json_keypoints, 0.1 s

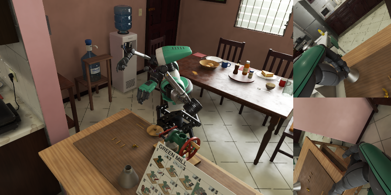R 500 -112 270, -12 96 -23, 80 -4 -60, 60, tips 14 -7 124, 15 93 126, 6 44 75, -10 40 66, -21 39 59. L 311 579 369, 16 18 -97, -66 -71 -24, 0, tips 15 -43 124, 23 -52 125, 7 -51 125, -10 -41 60, -21 -40 54. Base. Camera 301 1606 1026, -2 -85 -52, -100 0 4
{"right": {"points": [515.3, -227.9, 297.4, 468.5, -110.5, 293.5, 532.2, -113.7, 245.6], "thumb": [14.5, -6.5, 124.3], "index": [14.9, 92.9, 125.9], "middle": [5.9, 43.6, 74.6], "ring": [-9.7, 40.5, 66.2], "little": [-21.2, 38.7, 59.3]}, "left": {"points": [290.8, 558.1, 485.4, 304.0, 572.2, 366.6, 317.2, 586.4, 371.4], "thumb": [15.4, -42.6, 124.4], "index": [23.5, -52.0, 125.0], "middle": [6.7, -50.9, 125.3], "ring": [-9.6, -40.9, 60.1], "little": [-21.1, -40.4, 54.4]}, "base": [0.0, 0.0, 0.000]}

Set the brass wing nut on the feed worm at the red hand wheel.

{"right": {"points": [515.3, -228.0, 297.4, 474.0, -110.9, 289.3, 526.7, -113.6, 249.8], "thumb": [14.7, 3.3, 124.3], "index": [14.9, 82.9, 124.9], "middle": [5.9, 43.6, 74.5], "ring": [-9.8, 40.6, 65.4], "little": [-20.9, 38.8, 59.4]}, "left": {"thumb": [15.4, -45.8, 123.1], "index": [23.6, -50.8, 124.9], "middle": [6.2, -49.1, 124.3], "ring": [-9.7, -41.1, 59.8], "little": [-20.3, -40.1, 55.2]}, "base": [0.0, -0.1, 0.000]}
